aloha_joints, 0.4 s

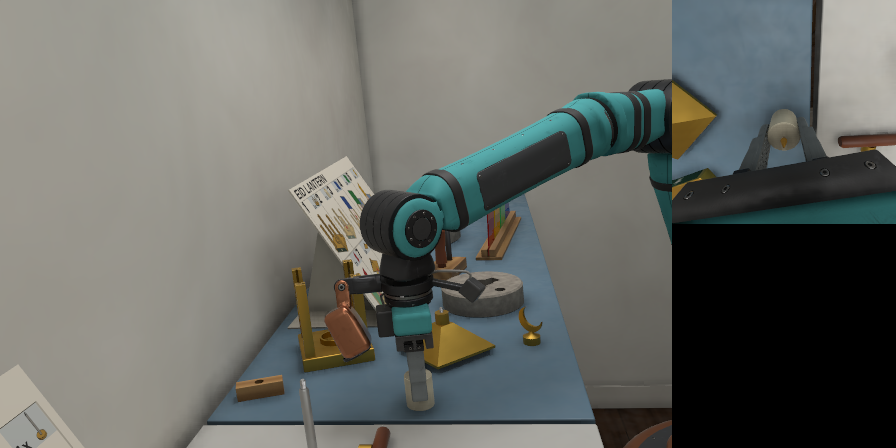R joints -65 16 86 0 79 33, 379 683 31, 0 0 -100, -53 85 0, 36. Camera -48 1392 445, 58 -78 -21, -81 -57 -13
[-1.135, 0.272, 1.494, -0.002, 1.373, 0.572, 0.33]

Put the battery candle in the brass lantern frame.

[-1.134, 0.265, 1.401, -0.002, 1.473, 0.571, 0.28]
